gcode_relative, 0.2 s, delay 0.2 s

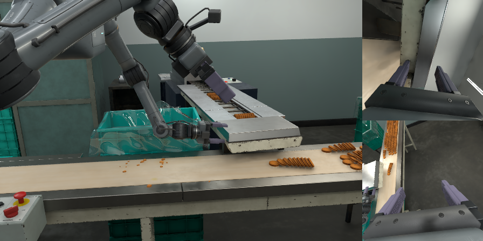R 407 -350 1337, 66 14 -74, 6 -99 -14, 94. L 555 313 988, 99 10 -14, 14 1 99, 66. Base. Camera 270 -1031 1472, 7 95 -29, 100 -8 -3

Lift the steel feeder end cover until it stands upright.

T2 G91 G1 X0.0 Y-0.3 Z-0.4 A0.0 B0.0 C0.0 S63.0
